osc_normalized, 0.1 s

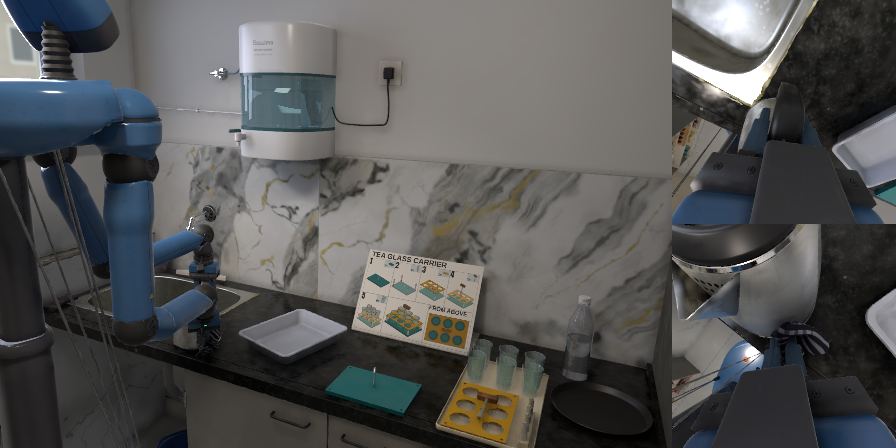R 397 27 62, 27 50 -82, 88 -47 0, 10. L 508 171 128, 0 0 -100, 62 -78 0, 39. Base. Camera -464 -1306 810, 72 65 -23, 67 -74 2

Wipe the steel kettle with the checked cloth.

[-0.012, 0.000, -0.066, -0.031, 0.011, -0.020, 0.88, -0.013, 0.015, -0.001, 0.010, 0.000, 0.048, 0.39, 0.000, 0.000, 0.000]
